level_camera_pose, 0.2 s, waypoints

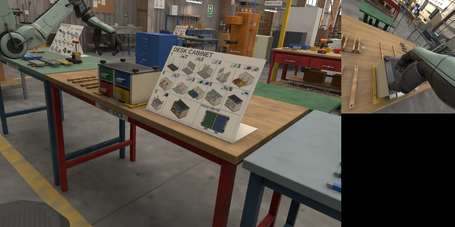R -298 169 1285, 6 100 2, 98 -6 20, 44, tips 19 24 148, 30 87 150, 8 88 150, -14 48 80. Base. Camera 1233, 2 34 94, 100 -6 0
R426542571506600502598494520044t500500500i500500500m500500500r500500500 B500500500

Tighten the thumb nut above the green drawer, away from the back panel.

R422547567505600501596494529045r500500499
